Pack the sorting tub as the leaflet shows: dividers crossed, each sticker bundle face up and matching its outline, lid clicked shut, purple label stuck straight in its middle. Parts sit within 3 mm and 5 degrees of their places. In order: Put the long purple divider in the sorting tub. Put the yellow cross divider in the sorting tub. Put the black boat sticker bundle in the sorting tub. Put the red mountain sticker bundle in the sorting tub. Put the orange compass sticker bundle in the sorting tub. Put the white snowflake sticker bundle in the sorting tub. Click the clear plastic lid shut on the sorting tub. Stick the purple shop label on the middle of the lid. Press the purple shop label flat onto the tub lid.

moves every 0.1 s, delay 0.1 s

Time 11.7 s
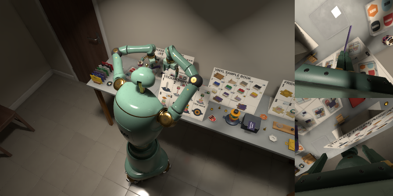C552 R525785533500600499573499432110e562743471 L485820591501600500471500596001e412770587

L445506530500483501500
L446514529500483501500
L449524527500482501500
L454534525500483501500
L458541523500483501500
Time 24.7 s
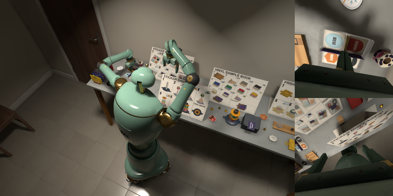C552 R525773533500600499573499431110e555737469 L433855621500600499559501580001e379792575

L499505500
L500504500
L500504499
L500505499
L500505499
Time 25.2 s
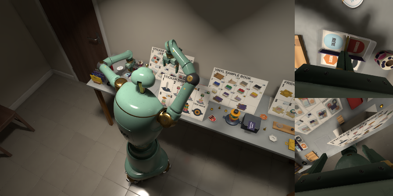C552 R525773533500600499573499431110e555737469 L433857621500600499559501581001e379793575

L500505500
L500505500
L500505499
L500500500
hold
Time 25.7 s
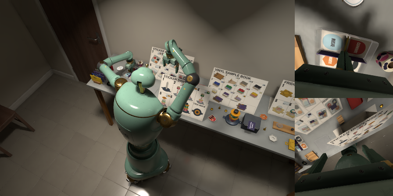C552 R525772533500600499573499431110e555737469 L433859621500600500559500581001e380793575

L500500500
hold
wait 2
L500500499500500500515
hold
hold
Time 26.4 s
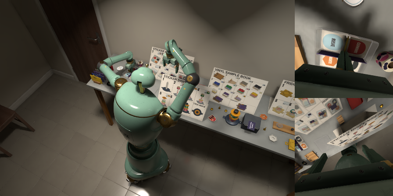C552 R525773533500600499573499431110e555737469 L434860621500600499559501581015e380793575

hold
L499497500
L499488500
L498478499
L488470497500501500500
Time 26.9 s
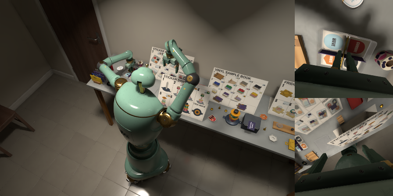C552 R525773533500600499573499431110e555737469 L433856621500600499559500581016e379793575

L474468494500503501540
L460478484500504501540
L449491474500505500540
L446500466499507500522e462502454
L446503463499507500500e466504450
